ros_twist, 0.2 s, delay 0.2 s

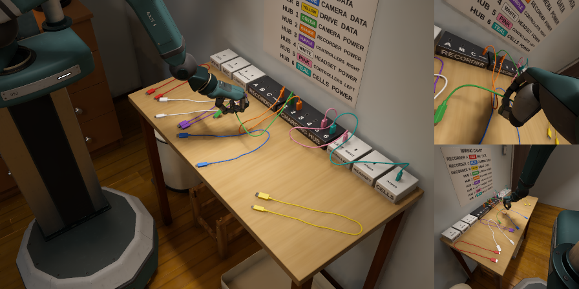R 368 509 77, 3 13 -99, 59 80 12, 0, tips 18 39 106, 19 52 107, 7 45 62. Base. Camera 1191 -76 897, -62 39 -68, 57 82 -5

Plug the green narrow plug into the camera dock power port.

twist: {linear: {x: 0.092, y: -0.018, z: -0.053}, angular: {x: 0.47, y: -0.39, z: -0.12}}
gripper: {position: 0.000}
thumb: {thumb_x: 0.000, thumb_y: 0.000, thumb_z: 0.000}
index: {index_x: 0.000, index_y: 0.000, index_z: 0.000}
middle: {middle_x: 0.000, middle_y: 0.000, middle_z: 0.000}
cmd_vel: {linear: {x: 0.000, y: 0.000}, angular: {z: 0.00}}
